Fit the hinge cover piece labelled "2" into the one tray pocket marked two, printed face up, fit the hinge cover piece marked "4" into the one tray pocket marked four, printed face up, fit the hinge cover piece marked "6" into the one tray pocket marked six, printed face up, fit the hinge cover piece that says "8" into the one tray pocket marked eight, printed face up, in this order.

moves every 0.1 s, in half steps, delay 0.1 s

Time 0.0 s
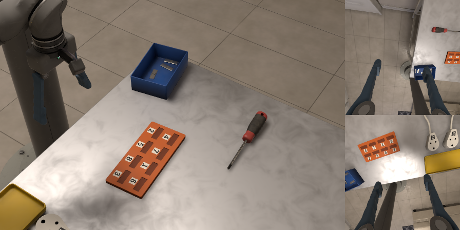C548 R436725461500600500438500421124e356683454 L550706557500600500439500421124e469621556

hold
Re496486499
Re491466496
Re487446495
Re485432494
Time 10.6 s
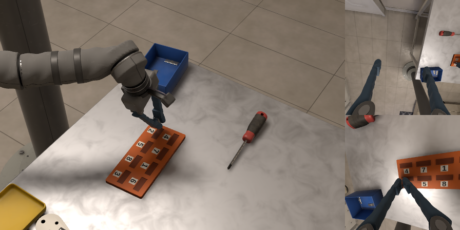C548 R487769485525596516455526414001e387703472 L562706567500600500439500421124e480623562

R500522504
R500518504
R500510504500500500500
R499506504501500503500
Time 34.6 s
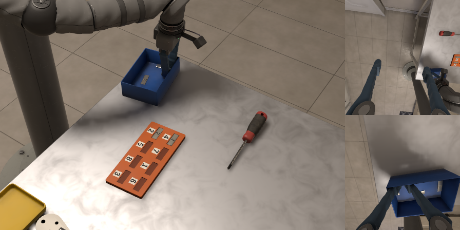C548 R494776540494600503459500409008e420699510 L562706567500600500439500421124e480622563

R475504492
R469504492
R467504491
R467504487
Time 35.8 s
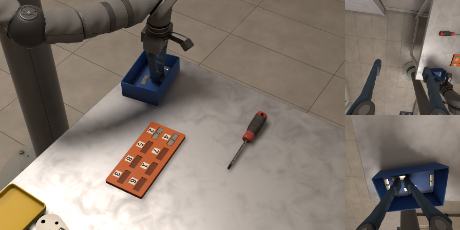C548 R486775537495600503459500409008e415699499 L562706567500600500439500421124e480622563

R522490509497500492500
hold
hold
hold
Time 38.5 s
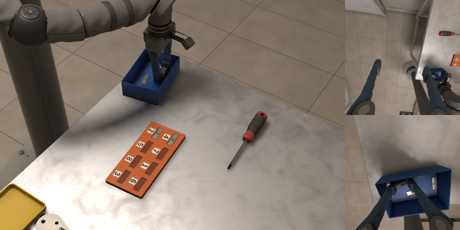C548 R489776538500600500456500410026e415700500 L562706567500600500439500421124e480622563

R494482487489500506500
R493478484482500508486
R493484484481500510500
R495490485482500508500
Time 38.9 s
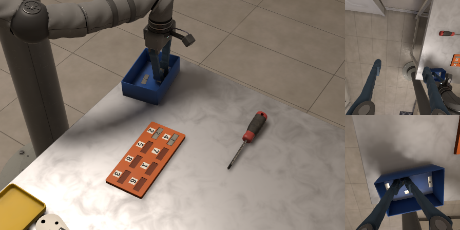C548 R488774535497600492456492411012e417697502 L562706567500600500439500421124e480622563

R496496490
R498498495494500504487
R499500497497500501500
hold
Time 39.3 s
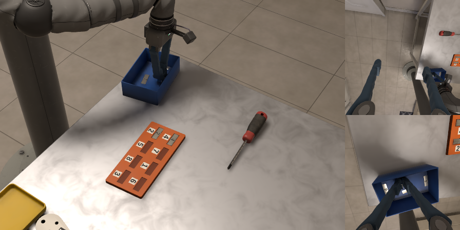C548 R488773534494599488456486411002e419695504 L562706567500600500439500421124e480622563

R500502500
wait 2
R496462500
R490426494
R486400466496500500500
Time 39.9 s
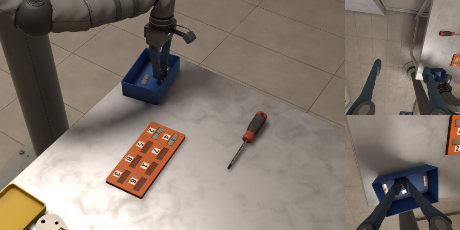C548 R487773534494599487456486411001e419695503 L562706567500600500439500421124e480622563

R483404431490502503500e485438451
R482430394484502502500
R482460368482504501500
R483482353480504501500
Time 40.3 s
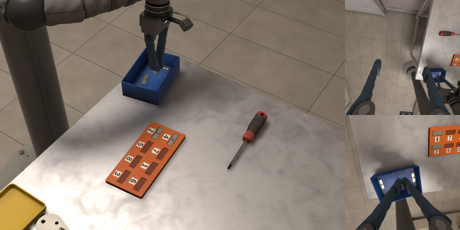C548 R485758526494599484456483412001e416686496 L562706567500600500439500421124e480622563

R484496345480504501500
R485500343480502501500
R484504341478502500500
R484504341478502500500
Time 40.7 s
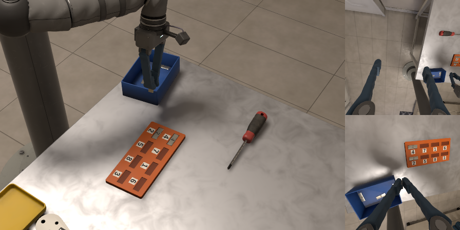C548 R482756504493596474454474415001e410683487 L562706567500600500439500421124e480622563

R484504341478502500500
R486504341478502500500
R485504343478502500500
R485506343478502500500
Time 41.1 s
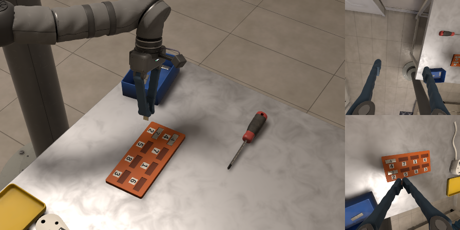C548 R479757479493593464453465419001e405684481 L562706567500600500439500421124e480622563

R485512343479502498500
R485524350479502498500
R485538360481502499500
R487556392484502498500
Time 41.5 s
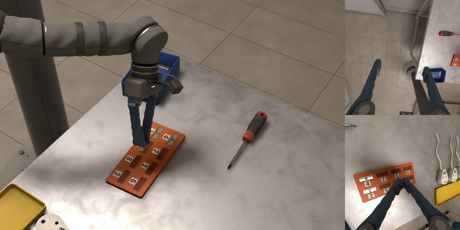C548 R477759455492589455452457424001e400686477 L562706567500600500439500421124e480622563

R492564423486502499500
R496552455490500498500
hold
R500514494
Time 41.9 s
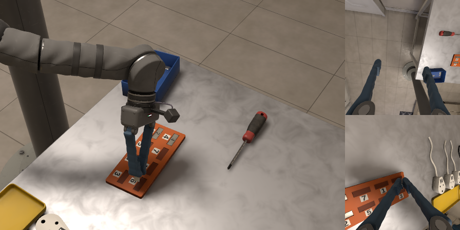C548 R475767441491585448451451428001e399692478 L562706567500600500439500421124e480622563

hold
hold
hold
R500510500
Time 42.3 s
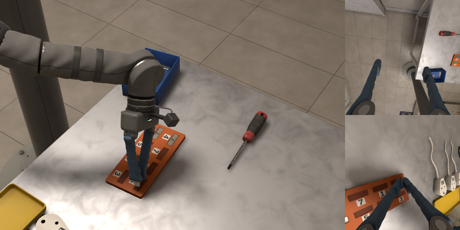C548 R475769440492585447451451428001e399693478 L562706567500600500439500421124e480622563

R498520499
R498522499
R498518499
R496510499
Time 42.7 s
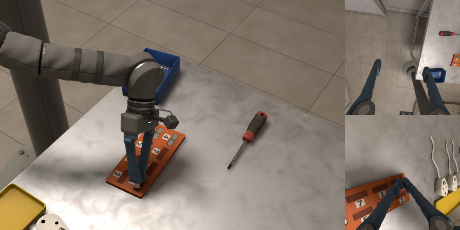C548 R475771440492585447451451428001e399694478 L562706567500600500439500421124e480622563

R494506498501500503500
R497504497507500514500
R500502496514500525500
R503502499512500524500
